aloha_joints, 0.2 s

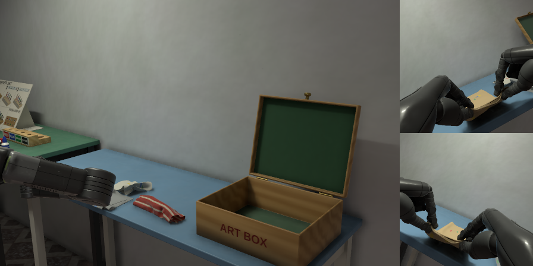R joints 77 41 -107 136 -28 -76 114, 443 -25 57, 56 44 -70, 76 7 65, 0, tips 14 40 125, 25 49 125, 5 51 126, -11 43 56, -22 42 51. L joints 37 48 -64 138 -26 -56 88, 444 62 57, 56 -44 -70, -75 7 -65, 0, tips 13 -39 126, 21 -50 125, 2 -49 125, -10 -43 56, -22 -41 51. Torso joints 175. Base. Camera -372 -1360 615, 75 62 -25, 64 -77 -1
[0.645, 0.843, -1.118, 2.412, -0.455, -0.975, 1.537, 0.00, 0.013, -0.039, 0.126, 0.021, -0.050, 0.125, 0.002, -0.049, 0.125, -0.010, -0.043, 0.056, -0.022, -0.041, 0.051, 1.348, 0.723, -1.874, 2.379, -0.486, -1.326, 1.983, 0.00, 0.014, 0.040, 0.125, 0.025, 0.049, 0.125, 0.005, 0.051, 0.126, -0.011, 0.043, 0.056, -0.022, 0.042, 0.051, 0.175, 0.000, 0.000, 0.000]

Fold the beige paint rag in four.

[0.729, 0.846, -1.103, 2.448, -0.242, -1.052, 1.482, 0.00, 0.018, -0.065, 0.115, 0.020, -0.037, 0.121, 0.005, -0.039, 0.120, -0.010, -0.042, 0.056, -0.022, -0.041, 0.051, 1.403, 0.735, -1.822, 2.412, -0.297, -1.308, 1.960, 0.00, 0.018, 0.064, 0.115, 0.020, 0.038, 0.120, 0.005, 0.039, 0.119, -0.010, 0.043, 0.056, -0.021, 0.041, 0.051, 0.175, 0.000, 0.000, 0.000]
